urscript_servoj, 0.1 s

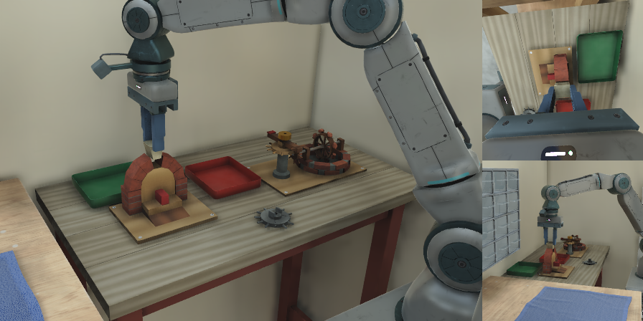R joints -26 28 15 76 -7 78 -53, 512 325 142, 0 0 -100, 100 6 0, 29. Torso joints 384. Camera -276 634 497, 76 -49 -42, -52 -85 4
servoj([-0.4549, 0.4826, 0.2569, 1.3204, -0.1229, 1.3553, -0.9177])
rq_move(188)
set_torso([0.384])

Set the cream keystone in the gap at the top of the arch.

servoj([-0.4535, 0.4862, 0.2565, 1.3451, -0.1244, 1.3266, -0.9158])
rq_move(211)
